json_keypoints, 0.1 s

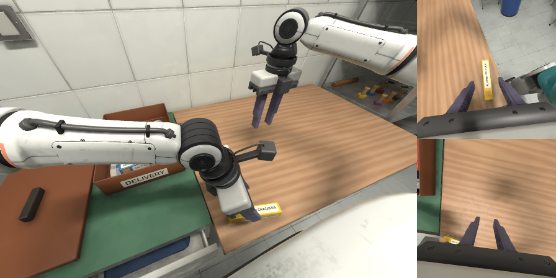R 440 -369 181, 0 0 -100, -5 -100 0, 41. L 259 -204 106, -12 -44 -89, -97 26 0, 70. Base. Head -25 44. Camera 144 -35 497, 65 -30 -69, -42 -91 0
{"right": {"points": [439.9, -369.1, 300.9, 441.7, -338.4, 181.0, 438.5, -399.0, 180.8]}, "left": {"points": [274.0, -150.3, 212.1, 215.9, -191.8, 105.7, 302.5, -215.3, 105.4]}, "base": [0.0, 0.0, 0.000], "head": [-0.436, 0.768]}

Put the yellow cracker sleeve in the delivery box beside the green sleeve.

{"right": {"points": [439.3, -369.5, 301.3, 440.8, -339.1, 181.3, 437.5, -399.7, 181.3]}, "left": {"points": [273.7, -151.1, 211.7, 216.0, -193.5, 105.5, 302.5, -217.0, 105.7]}}
